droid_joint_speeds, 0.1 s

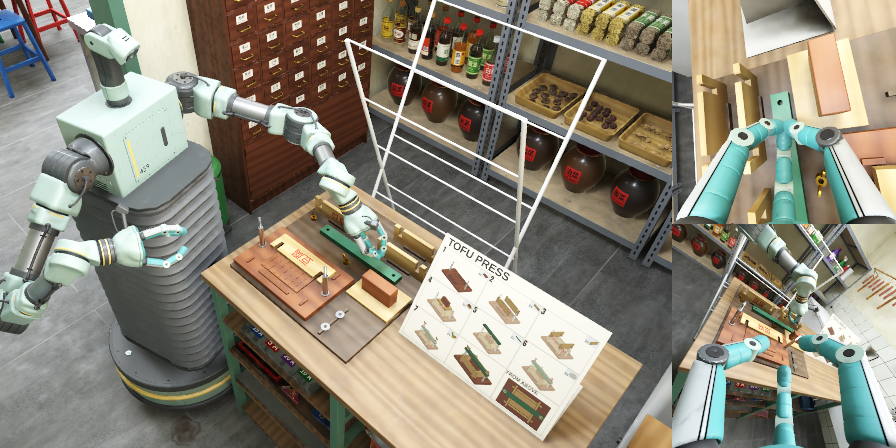R joints 2 53 24 140 -96 69 -137, 376 -214 269, 51 83 -22, 86 -47 20, 39, tips 0 -28 146, 24 14 147, -24 14 147. L joints 81 19 -80 64 -148 79 -61, 747 128 96, 56 -2 -83, 3 -100 4, 0, tips 0 7 147, 6 -4 147, -7 -4 147. Torso joints 349. Base. Camera 1169 -868 1243, -35 63 -69, 87 49 1

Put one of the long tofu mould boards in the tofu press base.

[0.00, 0.00, 0.01, 0.00, 0.00, 0.00, 0.00, 0.72, 0.000, 0.000, 0.000, 0.000, 0.000, 0.000, 0.000, 0.000, 0.000, 0.19, 0.07, -0.17, 0.42, 0.19, 0.54, -0.15, 1.00, 0.000, 0.064, 0.008, 0.049, -0.022, 0.020, -0.052, -0.023, 0.015, 0.000, 0.000, 0.000, 0.00]
